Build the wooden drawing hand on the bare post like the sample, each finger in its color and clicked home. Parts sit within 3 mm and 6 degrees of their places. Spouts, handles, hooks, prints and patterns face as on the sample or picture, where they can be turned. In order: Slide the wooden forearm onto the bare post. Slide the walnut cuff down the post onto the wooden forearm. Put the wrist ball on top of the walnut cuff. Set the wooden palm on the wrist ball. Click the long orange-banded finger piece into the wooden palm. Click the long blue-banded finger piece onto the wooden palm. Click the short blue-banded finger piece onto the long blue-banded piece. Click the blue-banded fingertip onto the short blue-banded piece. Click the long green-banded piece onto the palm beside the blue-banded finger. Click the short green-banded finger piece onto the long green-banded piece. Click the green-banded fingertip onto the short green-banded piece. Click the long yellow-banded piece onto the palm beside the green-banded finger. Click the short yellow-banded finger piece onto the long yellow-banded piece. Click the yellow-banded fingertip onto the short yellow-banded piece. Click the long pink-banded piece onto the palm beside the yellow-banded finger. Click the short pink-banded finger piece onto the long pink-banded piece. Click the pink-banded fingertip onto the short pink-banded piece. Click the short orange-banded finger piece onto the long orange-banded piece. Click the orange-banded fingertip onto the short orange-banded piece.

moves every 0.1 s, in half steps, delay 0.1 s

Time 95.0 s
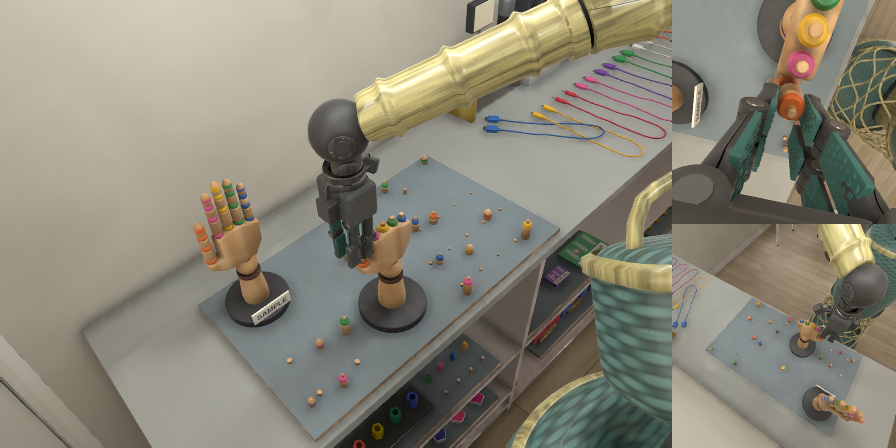C544 R489666404500600500565500424021e604573408

hold
R500500500
R498502501
R498506501
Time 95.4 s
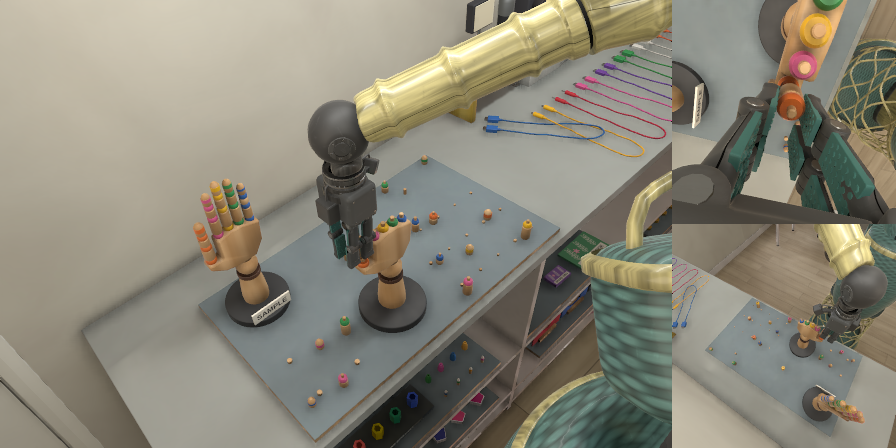C544 R489666404500600500565500424021e604573408

R500510500
R500512500
R500512500
R499514498e496506509
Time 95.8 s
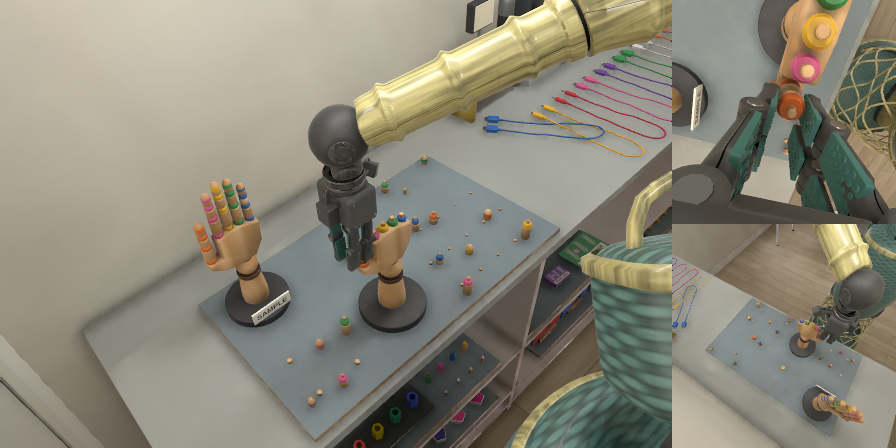C544 R489668404500600500565500424021e603574409

R499516498
R500518500
R500520500
R500526500
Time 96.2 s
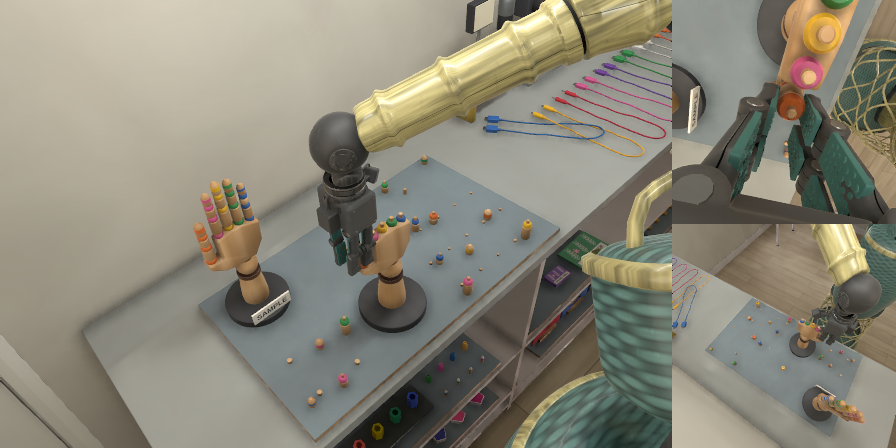C544 R489671404500600501565501424021e602574410

R500530500
hold
hold
R501512502
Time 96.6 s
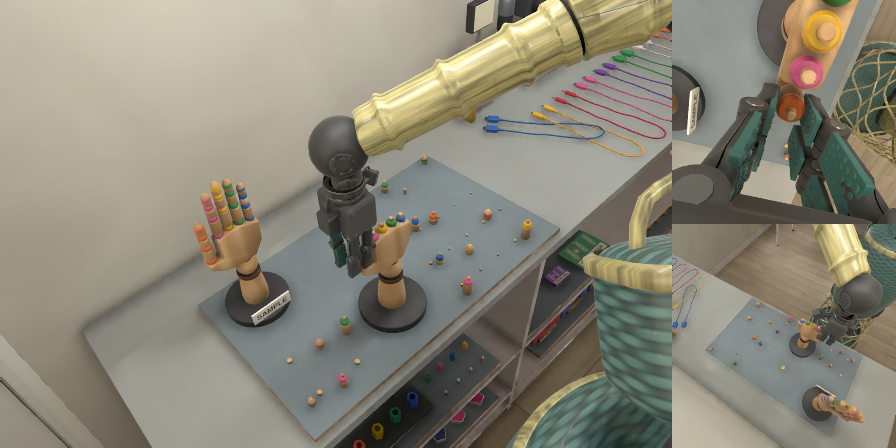C544 R489671404500600502565501424021e601574409

R502502503496500500515
R501500502
hold
R500498500
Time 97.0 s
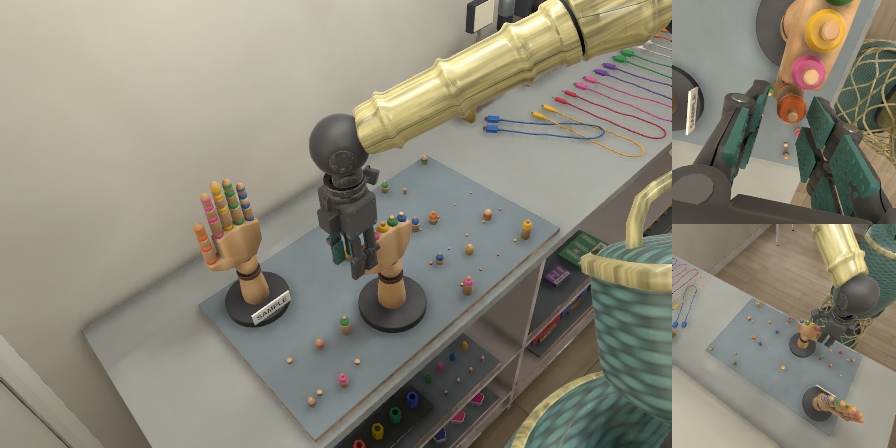C544 R489672404500600500565500424036e602575410

hold
hold
hold
hold
R499480498
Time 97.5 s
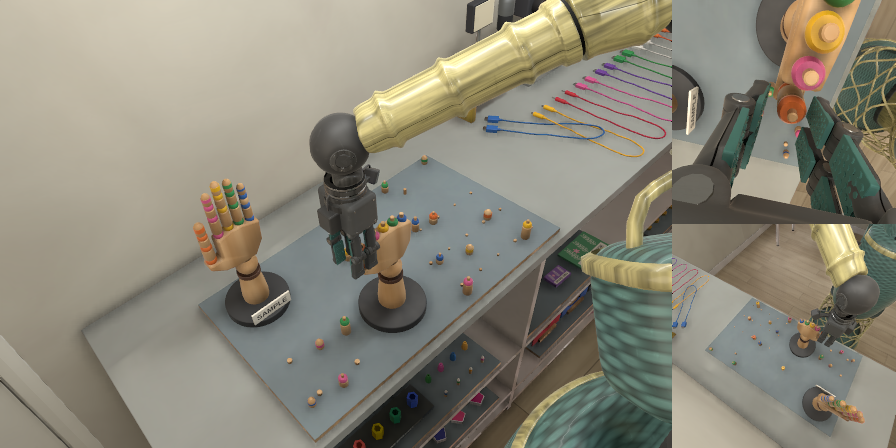C544 R490671404500600500565500424036e602575410

R496458500
R478442502e494494490
R463442513e480498494
R479470550e493508511
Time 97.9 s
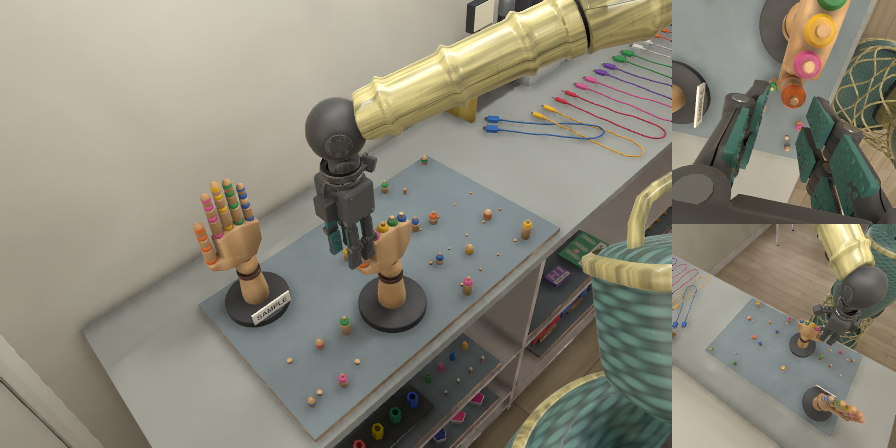C544 R487662405500600500564500424036e601573408

R511502584e516522530
R537530597e535532539
R546542591e542534538
R549550585e542534538
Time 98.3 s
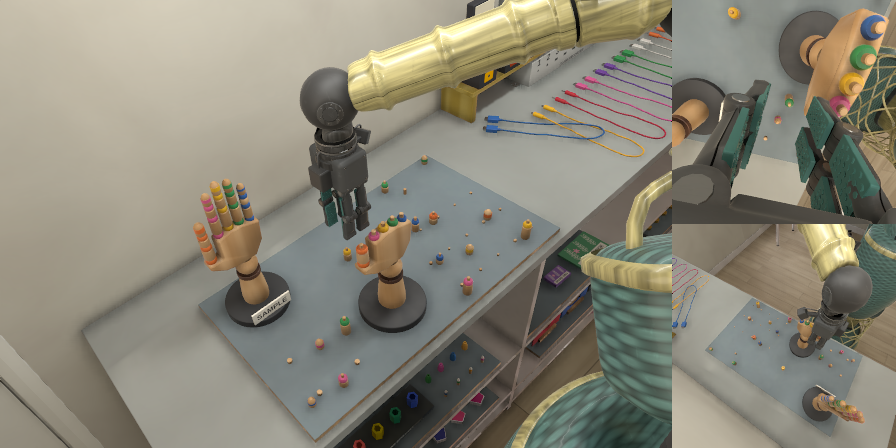C544 R490663422500600499564499423036e607580416

R550554582503500501500e542534535
R551558581e541536534
R552560578e539536533
R550560575e537536531
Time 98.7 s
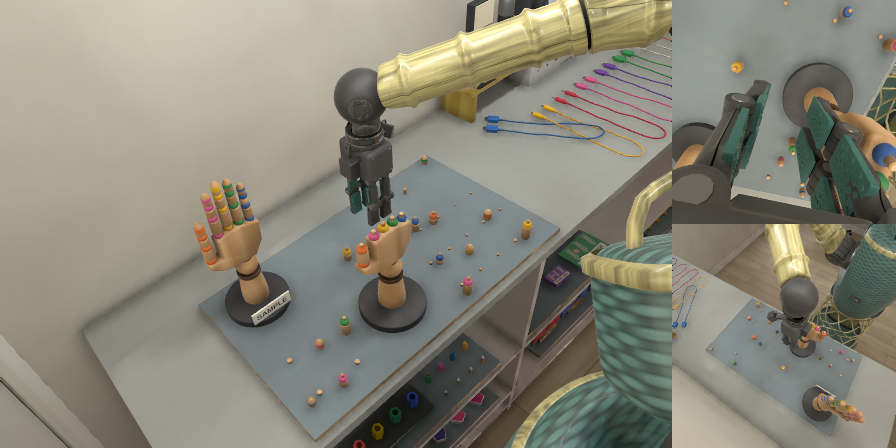C544 R500675440500600500565500424036e616588424

R551562572e534538529
R552568571e531540528
R549570569e528540527
R543572560e522540529
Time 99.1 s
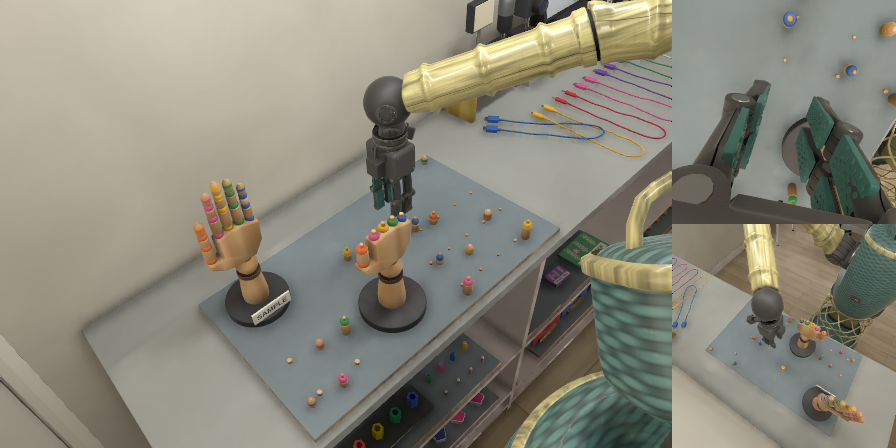C544 R512689456500600500565500424036e623596430

R537572550e517536525
R524560532e507526519
R512542516e500518512
R502520503e499508505
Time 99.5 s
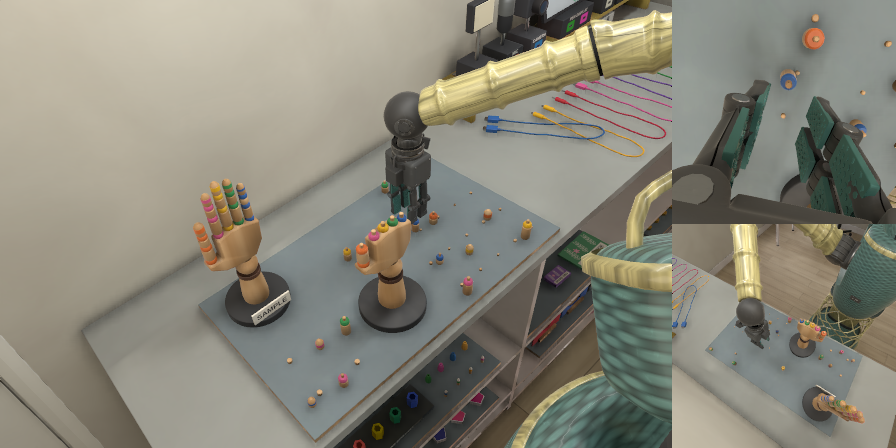C544 R518704466500600500565500424036e625603435

R502506499
hold
hold
R496510498
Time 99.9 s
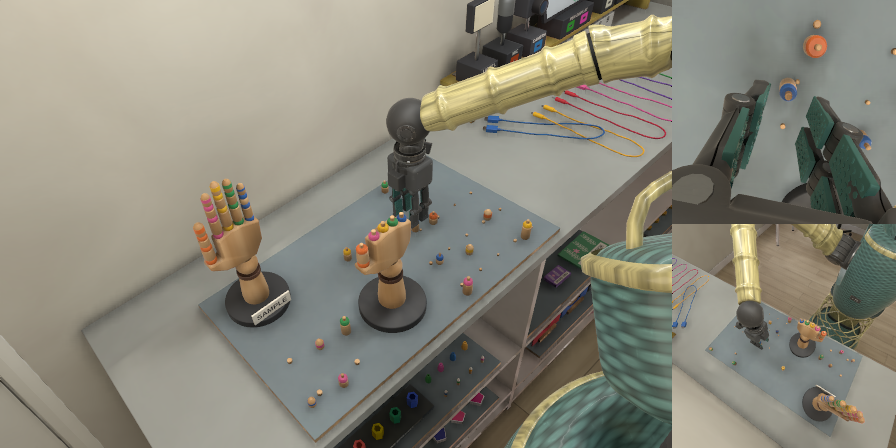C544 R519705466500600500565500424036e626603435

R495522496
R498534497
R499540498
R499536498
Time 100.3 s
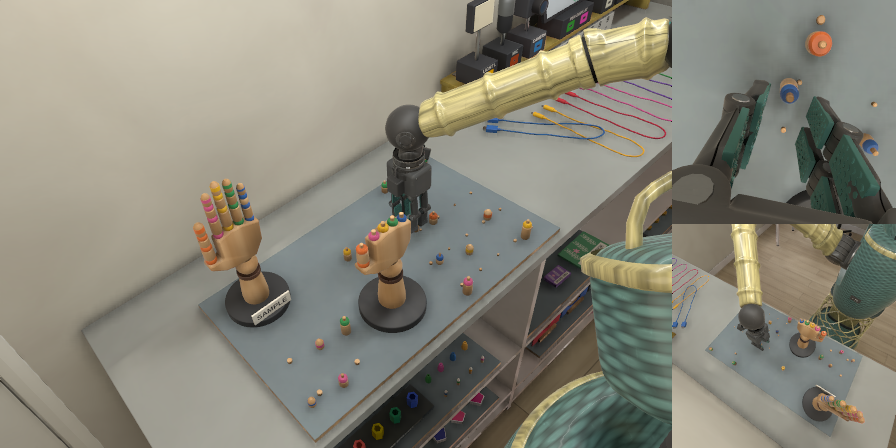C544 R518711466500600500564500424036e623605436

R497524499
R500510500
hold
hold
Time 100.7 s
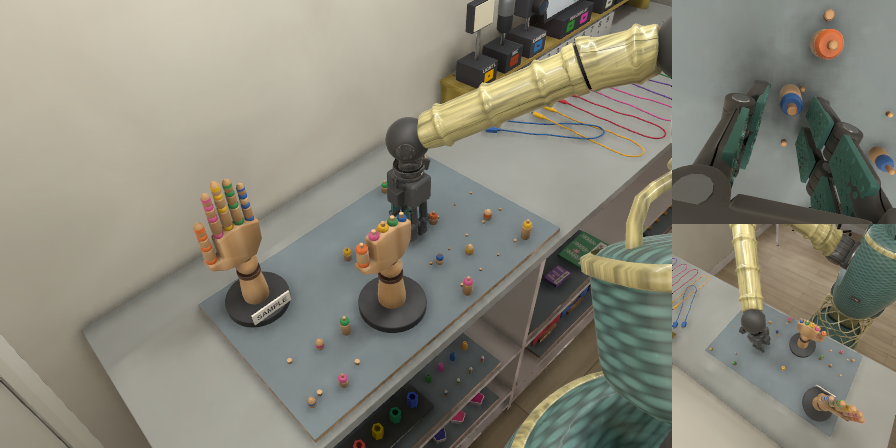C544 R518715466500600500565500424036e622606437

R499500498500500500464
hold
R500498500
hold
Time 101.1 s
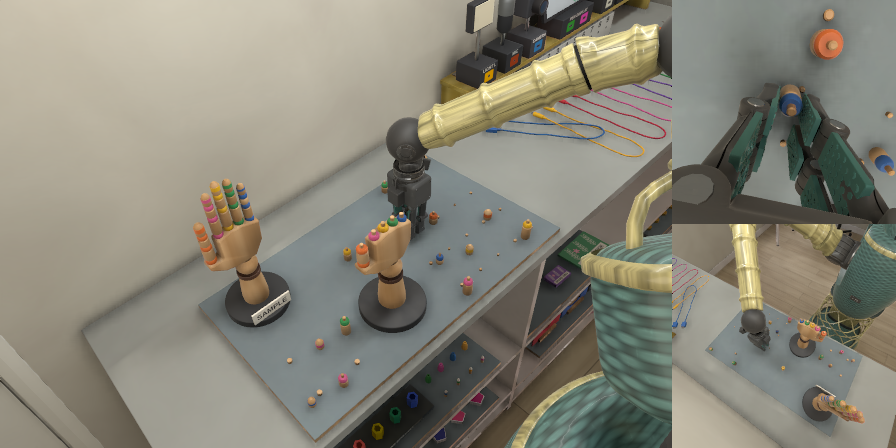C544 R518715466500600500565500424017e622606437

hold
hold
R499482498e506498499
R499460498e509492492
